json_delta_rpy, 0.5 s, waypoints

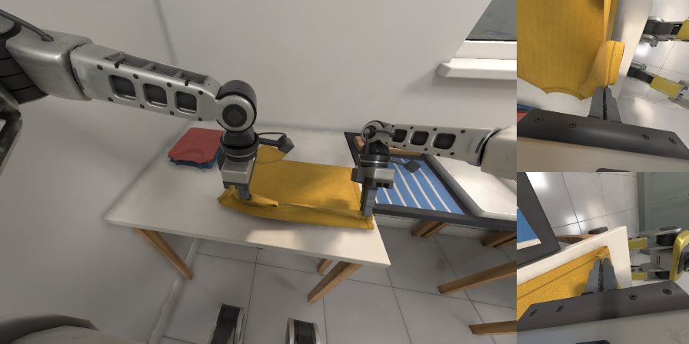R 424 -230 35, -64 0 -77, -77 -1 64, 5. L 370 90 117, 0 0 -100, -100 -2 0, 3. Base. Camera 120 14 439, 70 12 -70, 17 -99 0

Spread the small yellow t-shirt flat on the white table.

{"right": {"grip": 0.05}, "left": {"position": {"x": -18.5, "y": -1.5, "z": -0.4}, "rotation": {"roll": 0.3, "pitch": -1.6, "yaw": 0.0}, "grip": 0.00}}
